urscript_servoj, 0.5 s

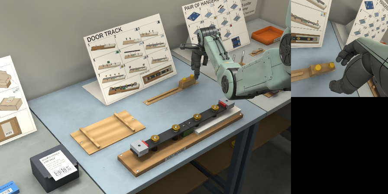R joints 20 41 55 -10 -61 15, 793 -265 938, -2 0 -100, 84 -55 -1, 57, tips 19 18 149, 31 94 150, 9 95 150, -13 48 80. Torso joints 736. Base. Camera -367 664 1812, 71 -41 -57, -48 -88 4
servoj([0.3417, 0.7215, 0.9569, -0.1668, -1.0679, 0.2703])
rq_move(129)
set_thumb([0.019, 0.018, 0.149])
set_index([0.031, 0.094, 0.150])
set_middle([0.009, 0.095, 0.150])
set_ring([-0.013, 0.048, 0.080])
set_torso([0.736])
set_base([0.000, 0.000, 0.0000])

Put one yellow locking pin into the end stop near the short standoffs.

servoj([0.3497, 0.8299, 0.7137, -0.0982, -0.9071, 0.1616])
set_thumb([0.020, 0.018, 0.149])
set_index([0.031, 0.093, 0.150])
set_middle([0.009, 0.094, 0.150])
set_base([0.000, 0.000, -0.0003])
